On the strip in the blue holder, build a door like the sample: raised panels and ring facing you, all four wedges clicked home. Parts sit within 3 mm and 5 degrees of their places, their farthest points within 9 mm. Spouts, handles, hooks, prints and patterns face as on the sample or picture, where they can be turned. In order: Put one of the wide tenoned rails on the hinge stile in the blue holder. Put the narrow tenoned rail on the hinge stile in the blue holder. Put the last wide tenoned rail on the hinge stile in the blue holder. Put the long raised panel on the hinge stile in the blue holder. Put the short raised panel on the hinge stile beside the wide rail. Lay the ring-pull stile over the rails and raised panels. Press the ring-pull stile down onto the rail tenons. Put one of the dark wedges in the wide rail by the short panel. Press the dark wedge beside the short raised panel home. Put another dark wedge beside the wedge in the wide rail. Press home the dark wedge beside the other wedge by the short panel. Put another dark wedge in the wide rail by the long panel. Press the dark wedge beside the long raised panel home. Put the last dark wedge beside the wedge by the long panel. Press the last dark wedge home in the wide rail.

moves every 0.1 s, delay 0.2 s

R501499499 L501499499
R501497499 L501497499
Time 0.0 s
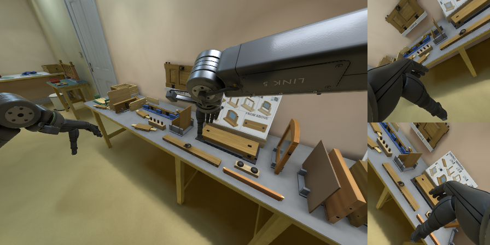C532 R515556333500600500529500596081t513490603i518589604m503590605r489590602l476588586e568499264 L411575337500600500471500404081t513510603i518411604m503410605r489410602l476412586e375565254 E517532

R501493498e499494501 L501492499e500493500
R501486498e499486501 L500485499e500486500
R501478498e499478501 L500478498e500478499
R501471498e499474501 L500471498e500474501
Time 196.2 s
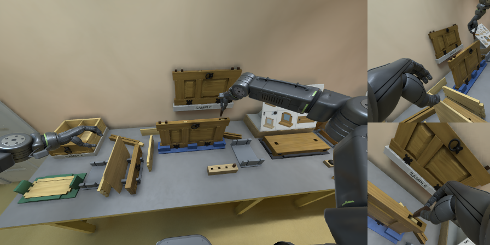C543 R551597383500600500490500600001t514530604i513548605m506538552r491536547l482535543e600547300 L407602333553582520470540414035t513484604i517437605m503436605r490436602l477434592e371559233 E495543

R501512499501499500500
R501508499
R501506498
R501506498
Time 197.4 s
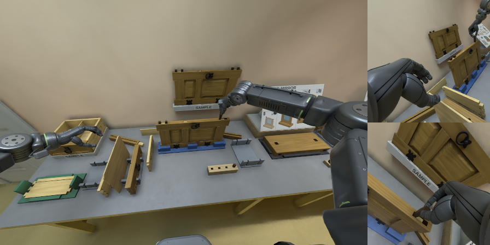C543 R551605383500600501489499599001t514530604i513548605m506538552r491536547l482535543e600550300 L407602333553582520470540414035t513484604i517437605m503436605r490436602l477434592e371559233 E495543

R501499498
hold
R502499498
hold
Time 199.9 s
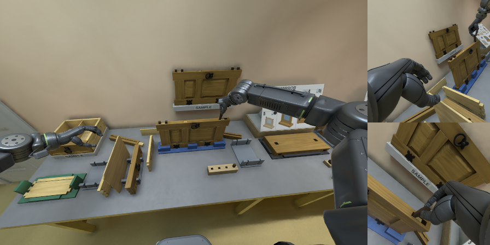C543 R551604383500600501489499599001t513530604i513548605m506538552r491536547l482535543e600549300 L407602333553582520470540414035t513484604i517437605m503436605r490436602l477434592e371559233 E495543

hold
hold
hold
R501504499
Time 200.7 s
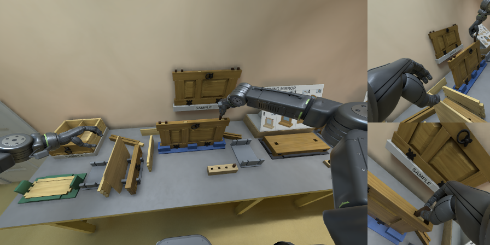C543 R551608383500600502489499599001t513530604i513548605m506538552r491536547l482535543e600551300 L407603333553582520470540414035t513484604i517437605m503436605r490436602l477434592e371559233 E495543

R501514498
R501513498t500507498
R501513498
R501509499
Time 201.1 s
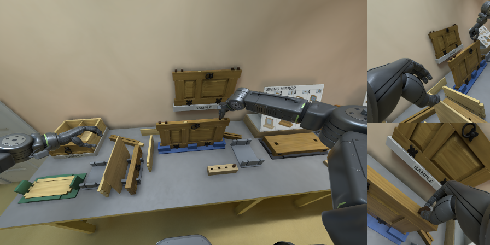C543 R551612383500600501490499600001t513530604i513548605m506538552r491536547l482535543e600552300 L407603333553582520470540414035t513484604i517437605m503436605r490436602l477434592e371559233 E495543

R501505499
R501502499
hold
hold
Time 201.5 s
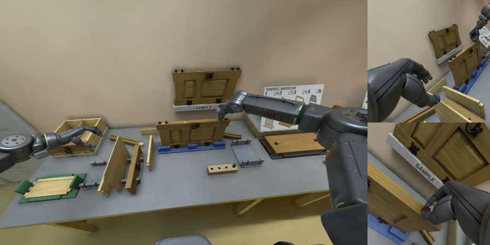C543 R551615383500600501490499600001t513530604i513548605m506538552r491536547l482535543e600554300 L407603333553582520470540414035t513484604i517437605m503436605r490436602l477434592e371559233 E495543

R501499499t500506499i501494498
Rt500502499i500498499
Rt500499500i500501500
R501499499i500501500
Rt500498500i500502500
R501498498t500497500i500502500
R501491495t500494500i499506500m500500501r500499501l500500501
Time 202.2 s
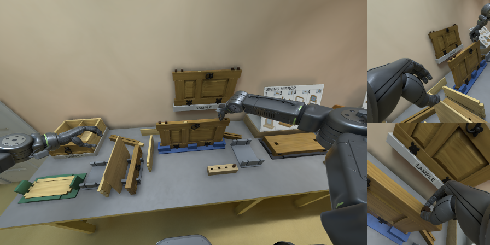C543 R551615383500600501490499600004t513528604i513550605m506538552r491536547l482535543e599554300 L407603333553582520470540414035t513484604i517437605m503436605r490436602l477434592e371559233 E495543

R501485491t500490500i499510500m500497503r500499504
R502487485m500497505r500499503l500498504
R502494482i500506500m500500505r500499506l501497504
R502502485499500500500m500500505l501499504
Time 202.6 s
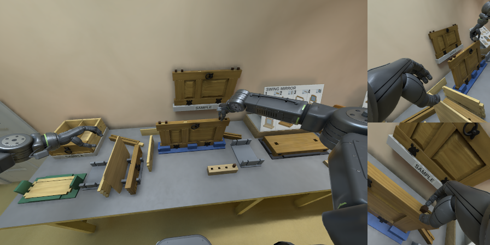C543 R551612381500600502490498600014t513521604i512558605m506536554r491535549l481535544e600553300 L407603333553582520470540414035t513484604i517437605m503436605r490436602l477434592e371559233 E495543

R502507492m499501505r500499504l501500503
R501509497r500500502
R501512499
R501514499m500500501l500500501
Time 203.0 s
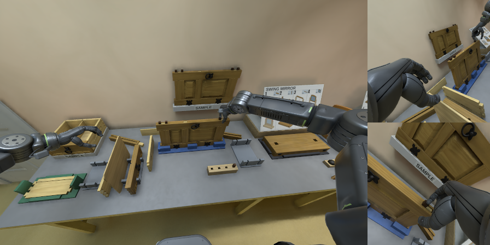C543 R552612378500600502490498600019t513517604i513561605m505536561r491534555l482533549e603553298 L407603333553582520470541414035t513484604i517437605m503436605r490436602l477434592e371559234 E495543

R501517499i500500501
R501518499e496503504
R501519499
R501520499i501501502
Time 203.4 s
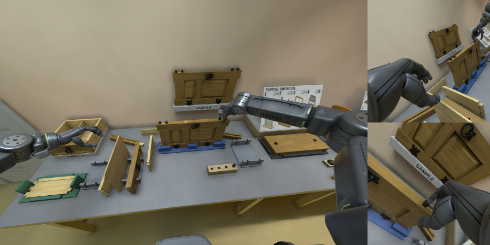C543 R552613379499600504490496599019t513517604i512561604m505536562r491534555l482533550e603554299 L407603333553582520470541414035t513484604i517437605m503436605r490436602l477434592e371559235 E495543

R502522500
hold
hold
Ri502501502
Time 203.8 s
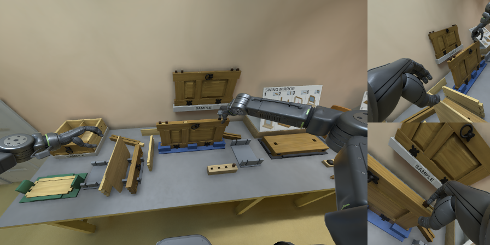C543 R552613380499600505491495599019t513517604i512561604m505536562r491534555l482533550e603554300 L407603334553582520470541414035t513484604i517437605m503436605r490436602l477434592e371559236 E495543

hold
R501522499
R501522499i502501503
R501513499
R501497499
R504494492t500504500i501494500
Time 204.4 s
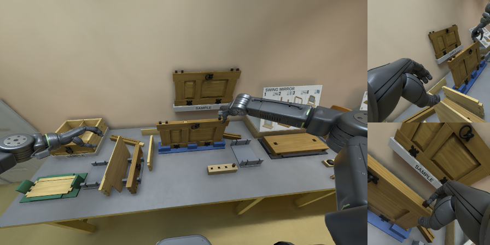C543 R552613380499600506491494599020t513517604i512562605m505536562r491534555l482533550e604554299 L408603334553582520470541414035t513484604i517437605m503436605r490436602l477434592e371559236 E495543

R510501481
R516514466t500504500i500494498
R521529454i499496498
R524540450i499497499
